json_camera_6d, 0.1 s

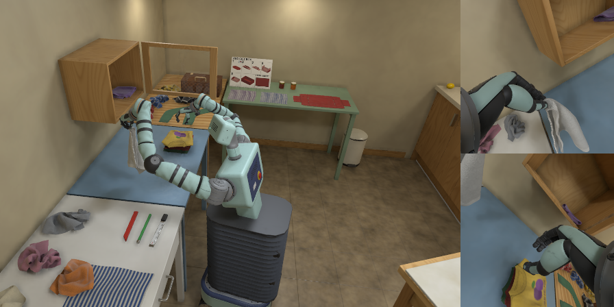R -297 -195 2008, -25 79 56, -94 -33 4, 34, tips 13 16 104, 17 63 105, 4 63 105. L -528 -137 1695, -10 60 80, 99 15 1, 0, tips 14 -31 106, 18 -44 106, 7 -43 106. Base. Camera 1227, 5 -84 -54
{"right": {"position": [-0.297, -0.195, 2.008], "rotation": [-0.219, 0.516, -0.828, -0.943, -0.330, 0.044], "gripper": 0.034, "thumb": [0.013, 0.016, 0.104], "index": [0.017, 0.063, 0.105], "middle": [0.004, 0.063, 0.105]}, "left": {"position": [-0.528, -0.137, 1.695], "rotation": [0.111, -0.787, 0.606, 0.989, 0.148, 0.012], "gripper": 0.000, "thumb": [0.014, -0.031, 0.106], "index": [0.018, -0.044, 0.106], "middle": [0.007, -0.043, 0.106]}, "base": [0.000, 0.000, 0.000]}

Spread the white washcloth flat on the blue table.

{"right": {"position": [-0.297, -0.195, 2.009], "rotation": [-0.220, 0.516, -0.828, -0.943, -0.329, 0.045], "gripper": 0.034, "thumb": [0.013, 0.017, 0.104], "index": [0.017, 0.063, 0.105], "middle": [0.004, 0.063, 0.106]}, "left": {"position": [-0.540, -0.132, 1.685], "rotation": [0.083, -0.789, 0.609, 0.990, 0.132, 0.037], "gripper": 0.000, "thumb": [0.016, -0.063, 0.090], "index": [0.016, -0.023, 0.096], "middle": [0.004, -0.032, 0.100]}, "base": [-0.009, 0.002, -0.024]}
